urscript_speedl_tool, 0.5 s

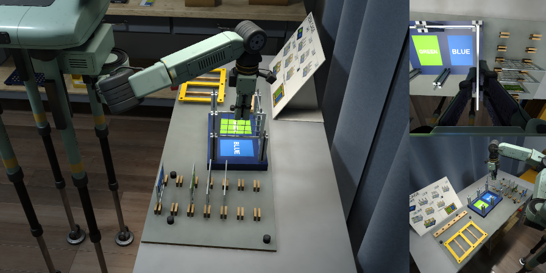R 111 725 1017, -3 100 -1, -2 -1 -100, 2. Base. Camera 1767, 0 62 78, 100 0 0

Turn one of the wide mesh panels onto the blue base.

speedl(in_tool([-0.002, 0.000, 0.034, 0.00, 0.02, 0.00]), a=5)
rq_move(255)
set_base([0.000, 0.000, 0.000])
